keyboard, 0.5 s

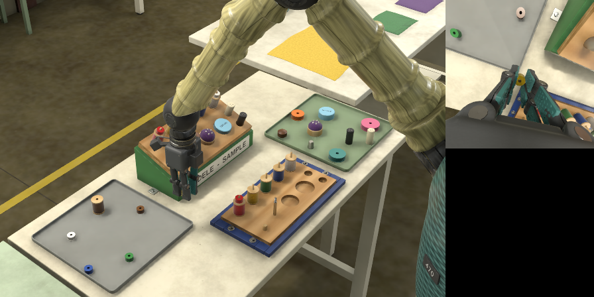R -98 1086 1286, 0 100 0, 56 0 83, 16. Base. Camera 1204, 0 60 80, 100 0 0

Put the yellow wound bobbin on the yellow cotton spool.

> d112 f2 w39 x16
